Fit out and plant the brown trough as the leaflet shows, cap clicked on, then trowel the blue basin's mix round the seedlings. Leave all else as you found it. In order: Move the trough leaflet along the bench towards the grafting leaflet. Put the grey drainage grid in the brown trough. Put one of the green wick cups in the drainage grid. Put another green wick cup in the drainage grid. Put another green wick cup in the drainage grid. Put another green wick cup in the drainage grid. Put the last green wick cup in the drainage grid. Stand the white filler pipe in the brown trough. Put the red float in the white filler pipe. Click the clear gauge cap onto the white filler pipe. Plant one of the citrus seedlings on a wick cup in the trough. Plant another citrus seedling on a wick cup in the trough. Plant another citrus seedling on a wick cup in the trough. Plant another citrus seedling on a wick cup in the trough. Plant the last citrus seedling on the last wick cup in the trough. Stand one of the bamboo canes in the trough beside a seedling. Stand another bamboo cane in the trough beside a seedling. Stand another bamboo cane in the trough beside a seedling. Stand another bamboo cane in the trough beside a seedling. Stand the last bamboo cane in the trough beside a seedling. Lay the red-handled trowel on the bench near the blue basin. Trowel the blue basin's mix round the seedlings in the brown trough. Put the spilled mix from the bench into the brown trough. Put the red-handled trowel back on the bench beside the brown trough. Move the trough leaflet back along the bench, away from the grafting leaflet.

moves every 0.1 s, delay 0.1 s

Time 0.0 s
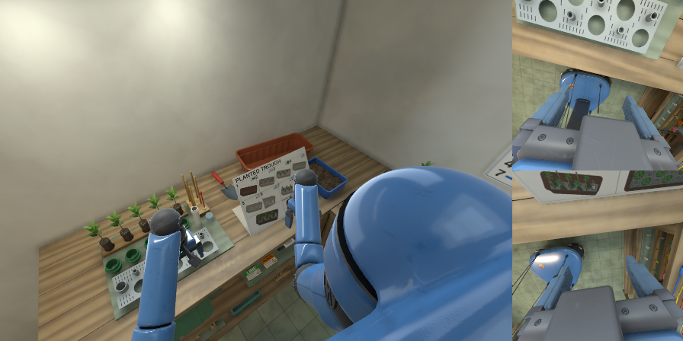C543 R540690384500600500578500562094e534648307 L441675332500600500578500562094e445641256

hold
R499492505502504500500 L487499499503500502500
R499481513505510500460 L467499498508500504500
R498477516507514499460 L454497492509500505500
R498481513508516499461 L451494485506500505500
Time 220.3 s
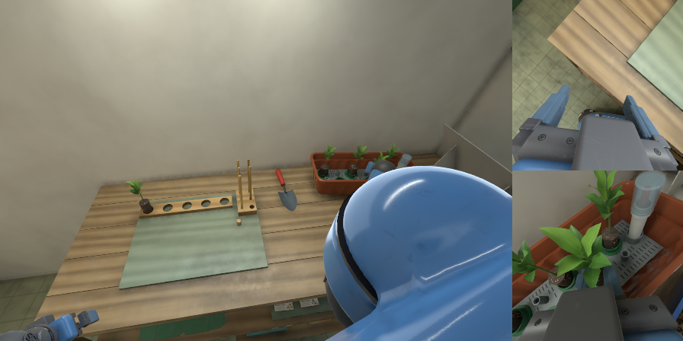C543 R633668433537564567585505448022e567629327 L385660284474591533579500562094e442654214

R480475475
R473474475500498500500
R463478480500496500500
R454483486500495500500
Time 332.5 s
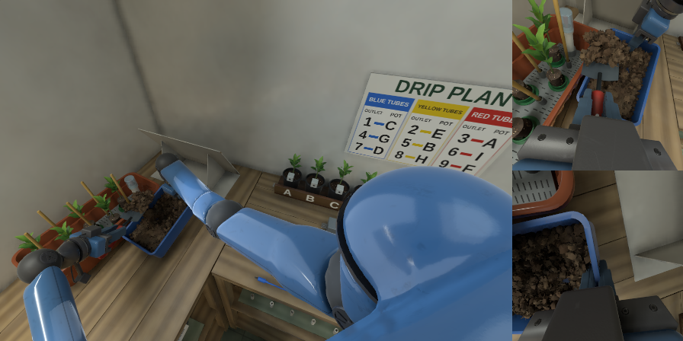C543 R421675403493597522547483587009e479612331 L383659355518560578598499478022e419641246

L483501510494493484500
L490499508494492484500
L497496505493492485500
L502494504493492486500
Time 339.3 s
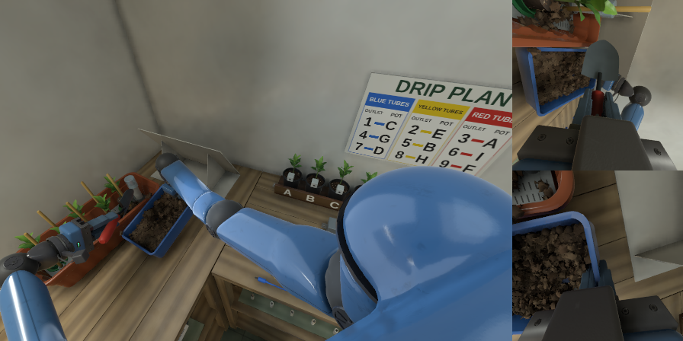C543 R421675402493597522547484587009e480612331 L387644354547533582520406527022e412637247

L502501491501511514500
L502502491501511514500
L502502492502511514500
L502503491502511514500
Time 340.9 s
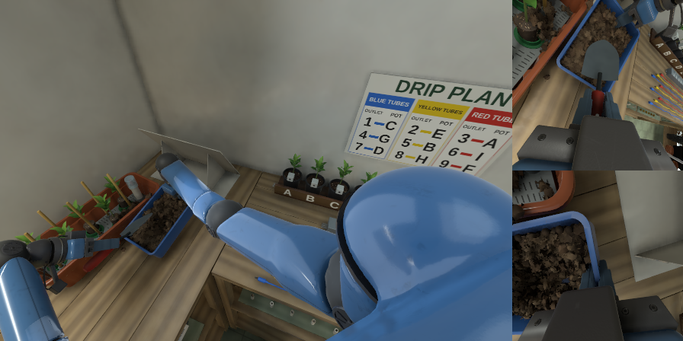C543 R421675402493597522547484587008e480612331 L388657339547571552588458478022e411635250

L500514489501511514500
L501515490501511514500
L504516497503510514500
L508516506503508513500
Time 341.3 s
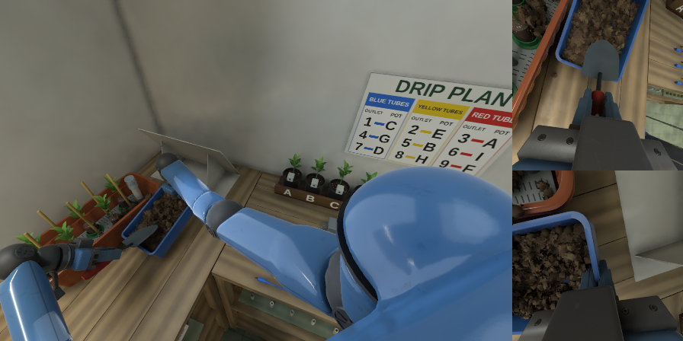C543 R421675402493597522547484587008e480612331 L389664335539579547590479461022e414638248

L513514516504506511500
L516510524505504509500
L518508527506502506500
L518507528507501503500
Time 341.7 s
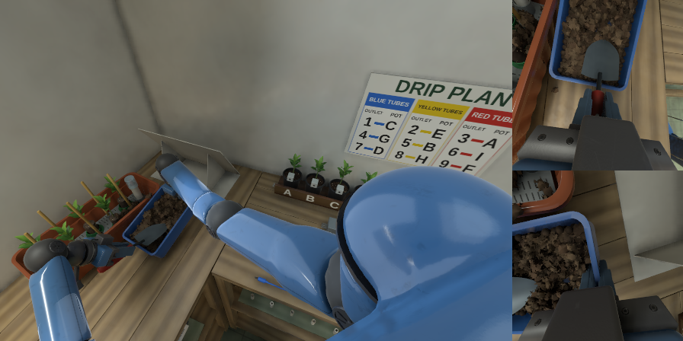C543 R421675403494597523547483587009e480612331 L394670344530581550588496453022e419639249

R500496498496501502500 L518506529509501499500
L517505530510500495500
L517503530509500495500
R499496498498500502500 L515500527508500496500
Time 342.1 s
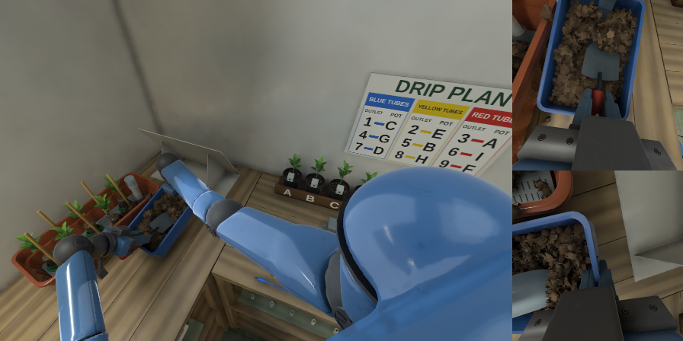C543 R422675403494597522547484587009e480611331 L402673357533572560588499452022e422639252

L506495514506500497500
L493489499506500497500
L484487488507500496500
L479489481507500496500
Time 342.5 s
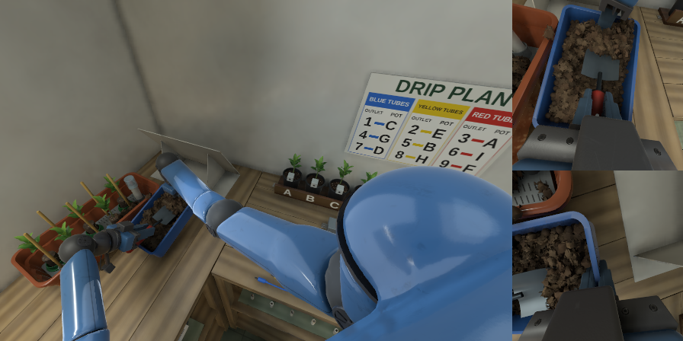C543 R421675403493597522547484587009e479611331 L402671361537564567588499452022e421637253

L479493476505500498500
L482496475503500499500
L490498485
L498499495
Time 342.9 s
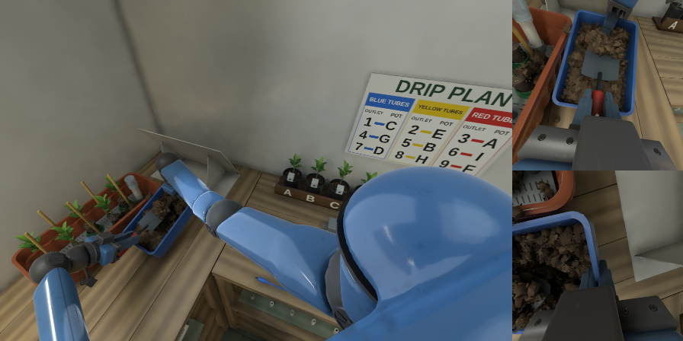C543 R421675403493597522547484587009e480611331 L393669352539559571588500452022e419640247

hold
hold
hold
R500497498
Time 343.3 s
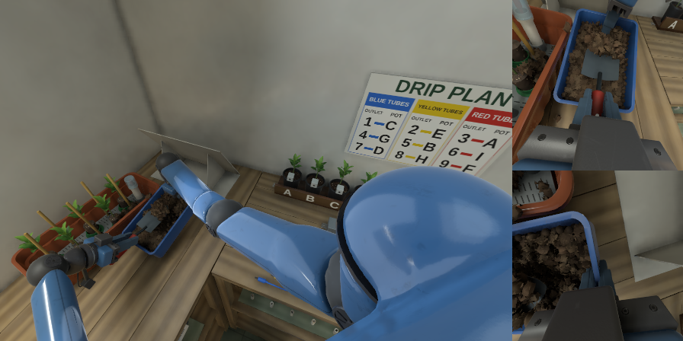C543 R421675403493597522547484587009e480611331 L393669352539559571588500452022e418640246

hold
hold
hold
hold
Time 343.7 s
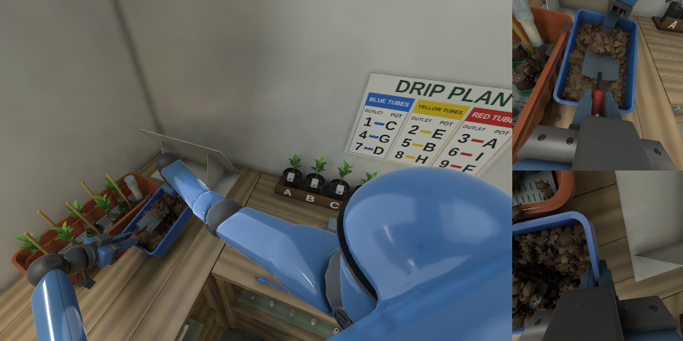C543 R421675403493597522547484587009e480611331 L393669352539559571588500452022e418640246

hold
hold
hold
hold
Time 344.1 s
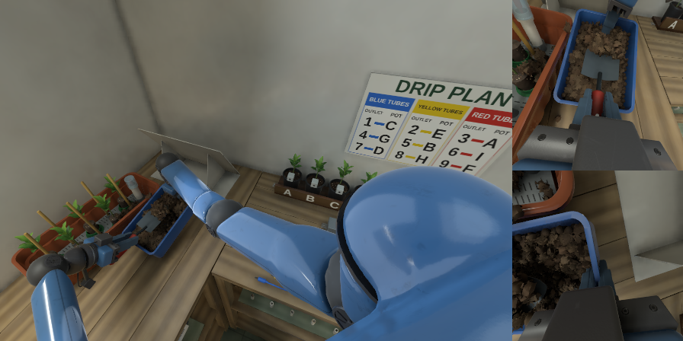C543 R421675403493597522547484587009e480611331 L393669352539559571588500452022e418640246

hold
L496486496500498500500
L492474495500495501500
L489476499500489503500
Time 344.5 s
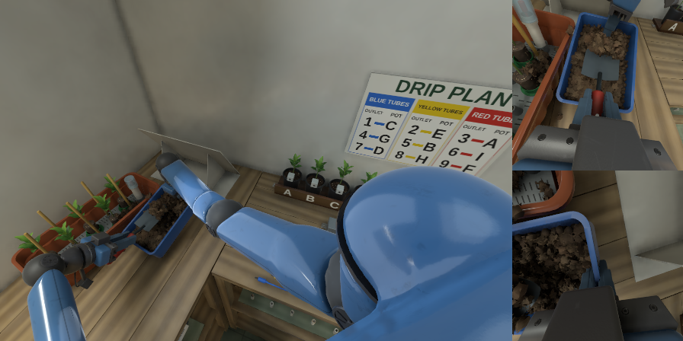C543 R421675402493597521547484587008e480611331 L392665351537559572589500454022e418641246

L487485505500484504500
L484491510499483500500
L480495513497484495500
L476500514495488490500
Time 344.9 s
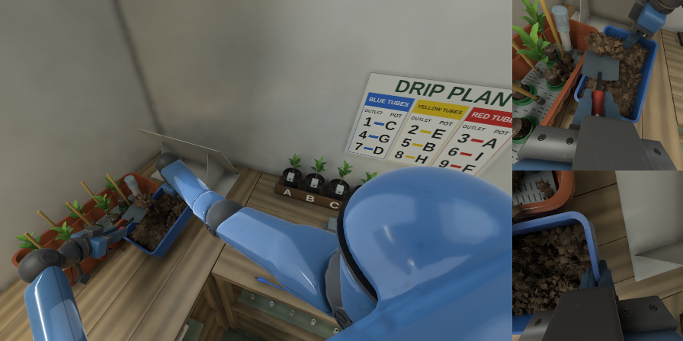C543 R421675403493597522547484587008e479611331 L385659354519561577597500476022e420642245

L476504513494492486500
L482502510494493485500
L490499507494493485500
L497496505494492485500
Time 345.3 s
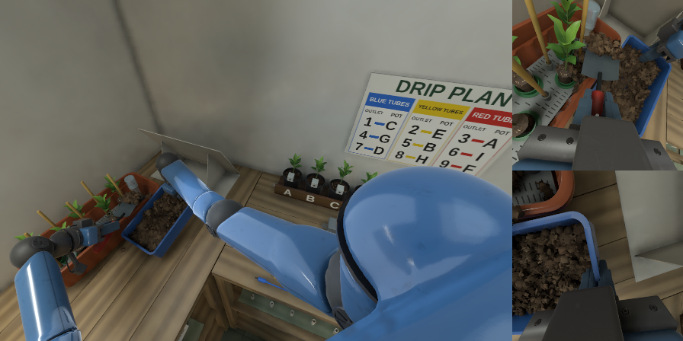C543 R421675402493597521547484587008e480611331 L376661360522564573597478490022e413634253

L502495504493492485500
L505494504493492485500
L504494505493492486500
L504494504493492486500
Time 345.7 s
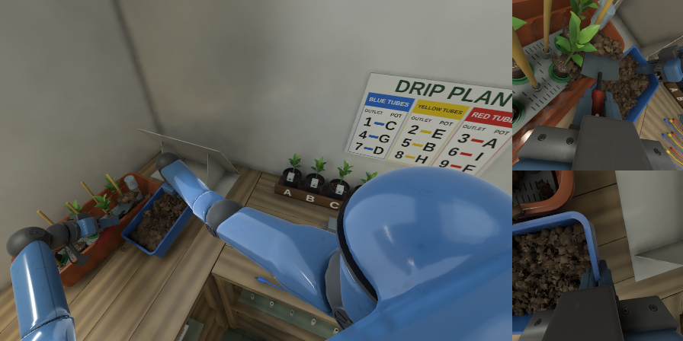C543 R421675403493597521547484587008e480611331 L376659362528566570589456506022e409629258

L504493504493492485500
L505493503494492485500
L505492502496491485500
L505492501497490485500
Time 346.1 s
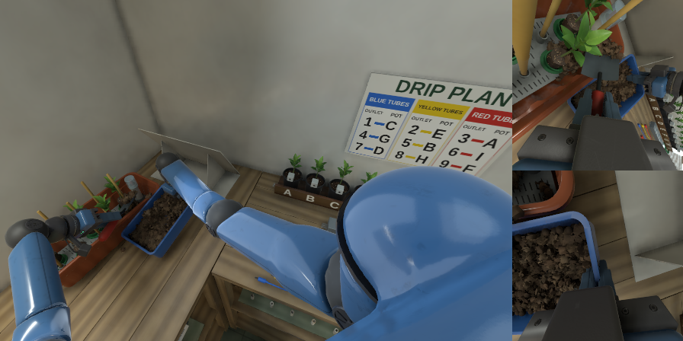C543 R421675402493597521547484587008e480611331 L378657364535566567575438522022e406624261

L505492501498490485500
L505491500500489485500
L504491499501488486500
L504491498502489486500
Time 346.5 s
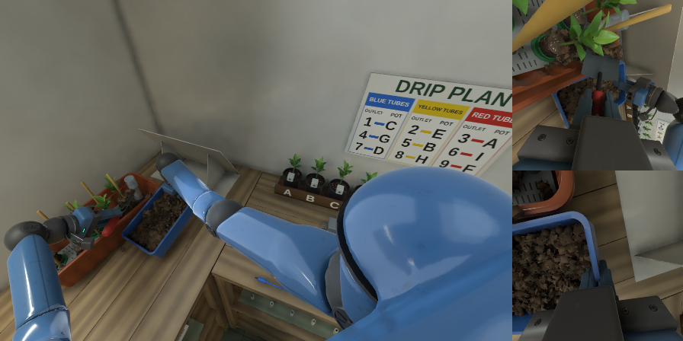C543 R421675402493597521547484587008e480611331 L380654365538559571554423535022e407625260

L504491499502489486500
L504492499502489485500
L505492499502489485500
L504494498502490485500
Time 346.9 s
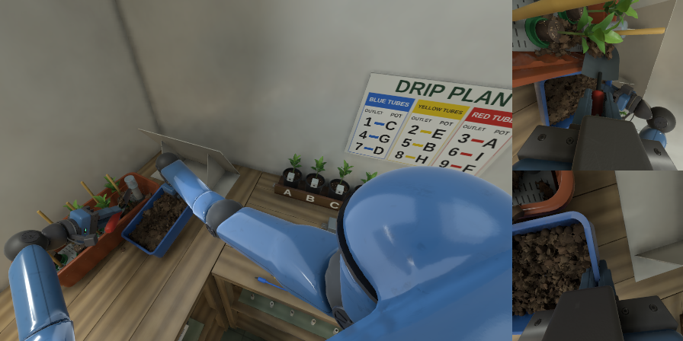C543 R421675402493597522547484587008e480611331 L382651365537549579528413540022e409630256

L504495498503490485500
L503496498504491484500
L503496498504492484500
L503497498504492484500
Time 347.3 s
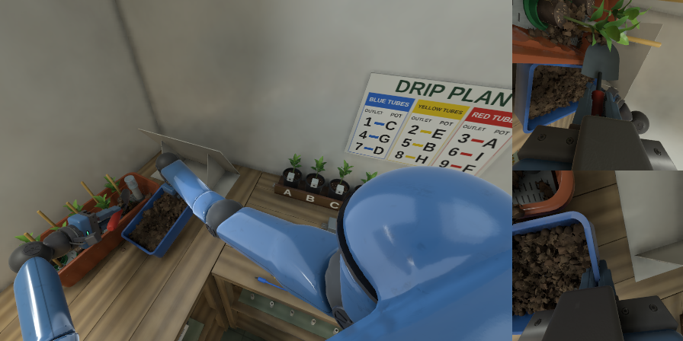C543 R421675402493597521547484587008e480611331 L383649364535536586500408539022e412634252

L503498498504492484500
L503498499504492484500
L503498498504492485500
L502498498503495491500
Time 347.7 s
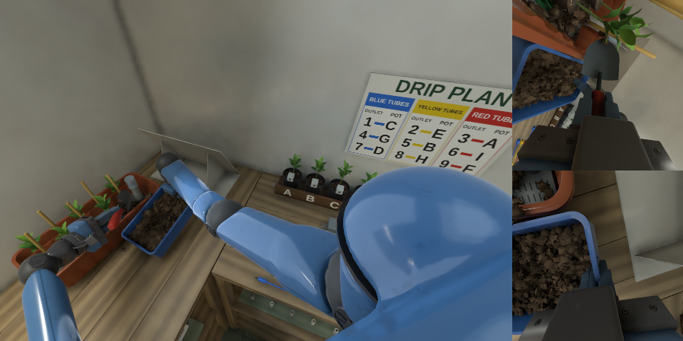C543 R421675402493597521547484587008e480611331 L384648364532523592473409532022e415638248

L501499499
hold
hold
hold
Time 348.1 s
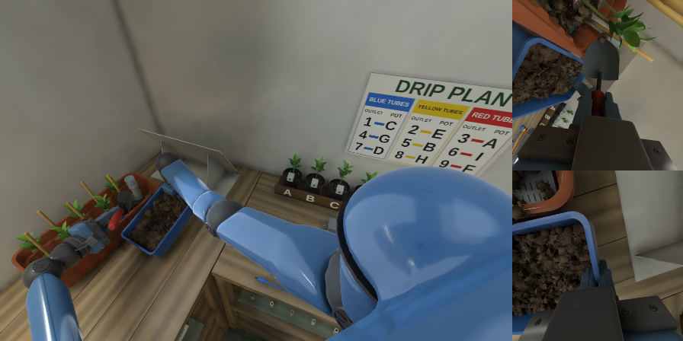C543 R421675402493597521547484587008e480611331 L384649364530520593467410530022e416639247

hold
hold
hold
hold
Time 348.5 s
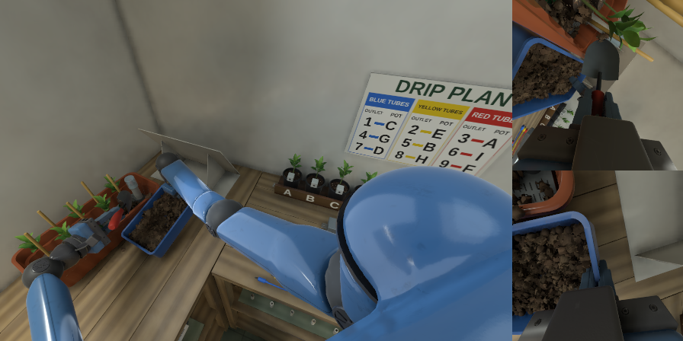C543 R421675403493597521547484587008e480611331 L384649364530520593468410530022e416639247

hold
hold
hold
hold
